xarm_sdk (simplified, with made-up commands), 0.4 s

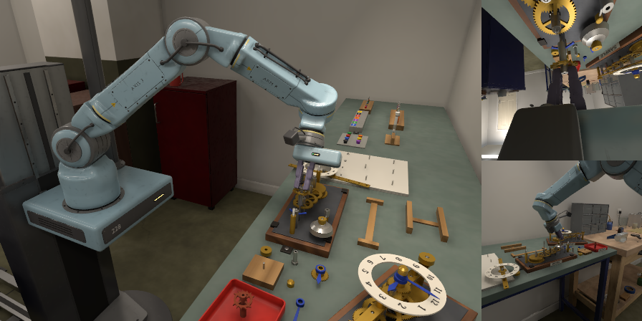R 639 98 121, -1 -54 -84, 100 -1 0, 9. Base. Camera 781 -530 461, -39 83 -41, 91 42 0
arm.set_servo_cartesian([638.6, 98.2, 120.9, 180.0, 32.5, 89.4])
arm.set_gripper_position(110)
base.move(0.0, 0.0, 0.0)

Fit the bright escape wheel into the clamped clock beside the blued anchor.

arm.set_servo_cartesian([638.2, 99.0, 109.9, 180.2, 32.2, 89.6])
arm.set_gripper_position(0)
